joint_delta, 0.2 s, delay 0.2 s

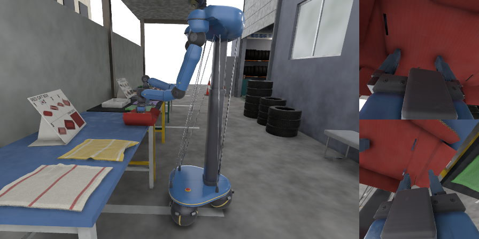R joints -2 7 103 0 -109 -32, 468 -204 908, 0 0 -100, 55 -84 0, 48. L joints -26 13 78 0 -91 24, 467 25 815, 0 0 -100, -4 -100 0, 94. Torso joints 751. Base. Camera 196 1505 1232, -2 -97 -26, -100 1 3

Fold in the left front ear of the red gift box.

R530556425500520309500 L500503474502521499500 T499 B500500500
